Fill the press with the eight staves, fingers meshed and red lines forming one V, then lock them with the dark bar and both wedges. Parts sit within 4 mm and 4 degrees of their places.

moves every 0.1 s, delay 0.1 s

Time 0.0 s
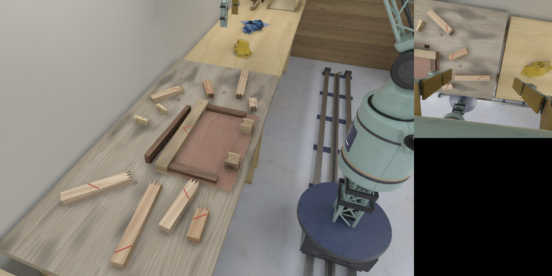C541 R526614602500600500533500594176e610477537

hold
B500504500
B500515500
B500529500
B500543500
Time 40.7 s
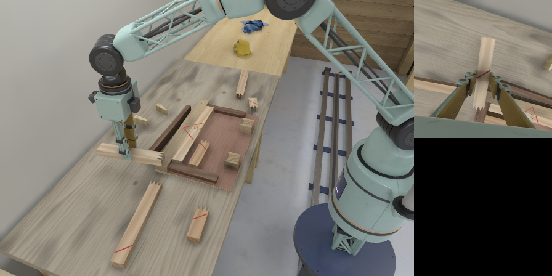C541 R436662428498600499525501597038e548535434

R549499538500531497500
R549498538500531498500
R549498538501531498500
R549499538501531497500
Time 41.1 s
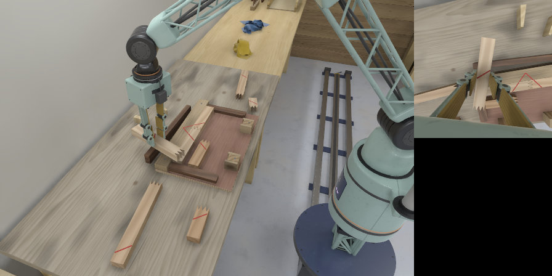C541 R456662445498600499566502575038e562521443

R549499538501531497500
R548500538500531497500
R548499538500531498500
R548499538501531498500
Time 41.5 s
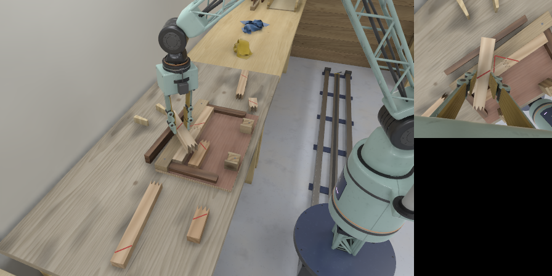C541 R475662459499600499590501543038e576511451

R549499537501531498500
R546501536501530498500
R544503534501528497500
R535505528501523497500
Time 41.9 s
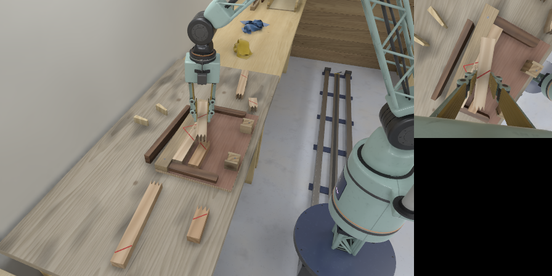C541 R497662477498600499600502493038e589503458

R526509521501517498500
R513511512501510498500
R505511505
R499507501
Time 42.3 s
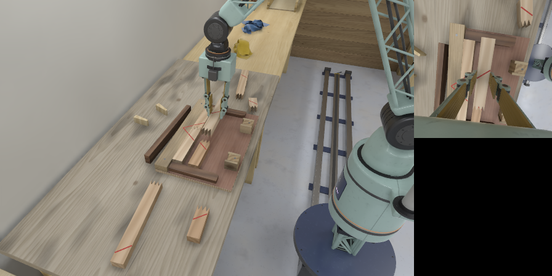C541 R509665486499600499594500466038e594502463

R499503500
R499500500
hold
hold
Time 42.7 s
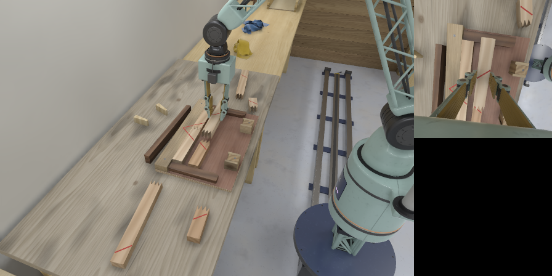C541 R509668486501600500594499466038e592503463

R499504499500500501500
R498508498
R499510498500500501500
R500509499
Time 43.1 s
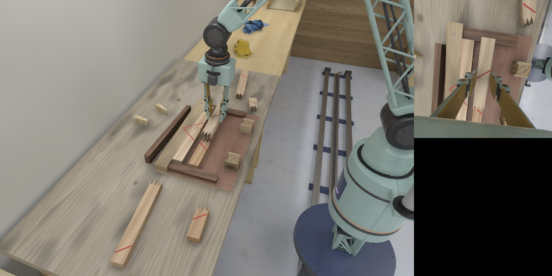C541 R509670486500600500594500466038e591503463

R499507498
R499504497
R499500496
R499500497
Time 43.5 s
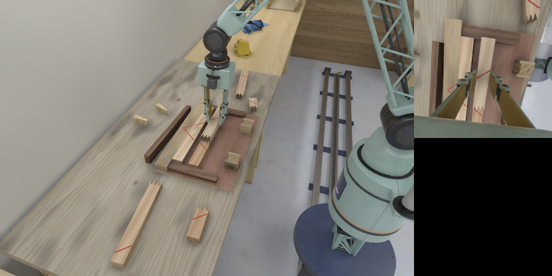C541 R508673485499600500594500466038e589504463

R499502498
R500504500
R500506500
R500509500
